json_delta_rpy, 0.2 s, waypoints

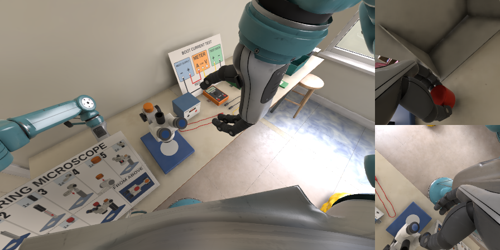R 302 -93 429, 60 37 -70, -60 -36 -71, 59, tips 15 10 124, 21 83 126, 4 84 126. L 442 294 54, 0 0 -100, 86 51 0, 37, tips 15 -20 124, 22 -72 125, 4 -71 125. Base. Camera 133 -12 610, 56 -9 -82, -16 -99 0

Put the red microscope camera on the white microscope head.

{"right": {"position": {"x": -0.1, "y": -0.7, "z": -0.2}, "grip": 0.62, "thumb": {"thumb_x": -0.2, "thumb_y": 0.2, "thumb_z": 0.0}, "index": {"index_x": -0.1, "index_y": -0.2, "index_z": 0.0}, "middle": {"middle_x": 0.0, "middle_y": 0.1, "middle_z": 0.0}}, "left": {"position": {"x": 12.7, "y": -22.0, "z": 83.6}, "rotation": {"roll": 0.2, "pitch": 0.3, "yaw": 0.3}, "grip": 0.23, "thumb": {"thumb_x": 1.9, "thumb_y": -20.5, "thumb_z": -4.4}, "index": {"index_x": -1.2, "index_y": 13.1, "index_z": -2.9}, "middle": {"middle_x": 0.3, "middle_y": 6.2, "middle_z": -1.7}}, "base": {"forward": 0.1, "left": -0.2, "turn_left": 0.0}}
